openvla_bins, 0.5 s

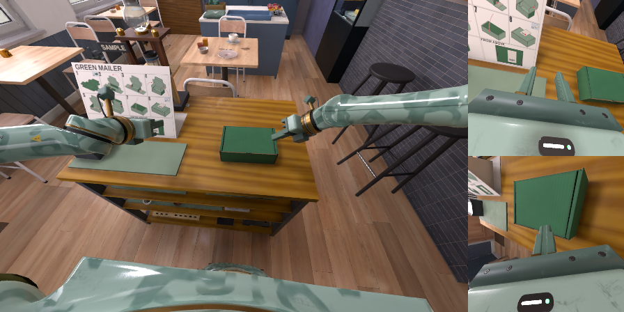R 150 -68 564, -56 21 80, 83 8 56, 0. L -264 -109 510, 13 -33 94, 99 8 -10, 38. Base. Head 6 53. Camera 1346, 0 -61 -80

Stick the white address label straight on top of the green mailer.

130 113 140 89 148 183 0 85 125 134 141 62 152 88 128 128 128 128 128
